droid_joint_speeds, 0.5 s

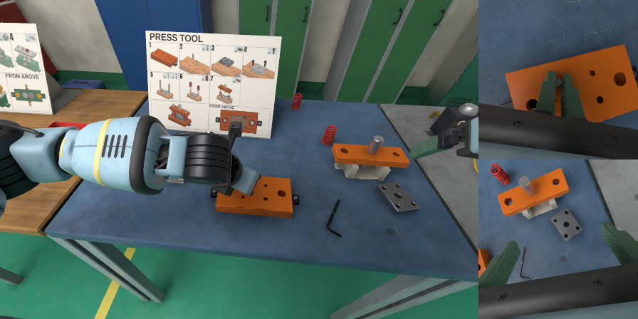R joints 97 65 -48 129 -113 100 61, 490 -327 202, 54 -8 -84, -13 -99 0, 110. L joints 109 30 -92 115 50 -71 -114, 526 37 46, 51 -24 -83, -43 -90 0, 9. Torso joints 401. Base. Head 7 46. Camera 196 9 457, 69 8 -72, 12 -99 0

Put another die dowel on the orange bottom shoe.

[0.00, 0.00, 0.00, 0.00, 0.00, 0.00, 0.00, 0.00, -0.01, 0.00, 0.00, 0.00, -0.01, 0.01, 0.01, 0.75, 0.000, 0.000, 0.000, 0.000, 0.00, 0.00]
